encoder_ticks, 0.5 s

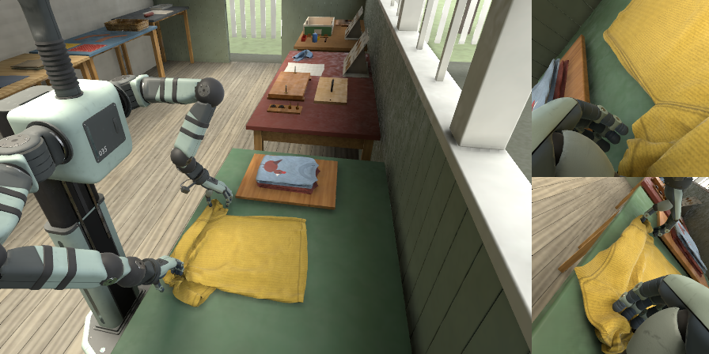R joints 89 66 47 118 17 -6 -130, 340 -190 824, 2 7 -100, 17 98 8, 49, tips 13 9 104, 18 70 106, 3 70 105, -10 70 102. L joints 99 3 30 128 64 53 52, 372 164 824, 1 -1 -100, -97 -25 0, 49, tips 13 -9 105, 17 -70 106, 3 -70 105, -11 -70 102. Torso joints 786. Base. Camera 765 -716 1610, -19 80 -58, 98 22 -2
3056,2801,2588,3385,2238,1976,568,49,13,9,104,18,70,106,3,70,105,-10,70,102,3173,2077,2387,3504,2775,2648,2641,49,13,-9,105,17,-70,106,3,-70,105,-11,-70,102,786,0,0,2048

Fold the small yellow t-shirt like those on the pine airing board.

3127,2853,2594,3447,2295,1986,614,49,13,9,104,17,70,105,3,70,105,-11,70,102,3220,2089,2395,3546,2770,2637,2626,48,13,-9,104,17,-69,106,4,-69,105,-10,-70,102,786,0,0,2048
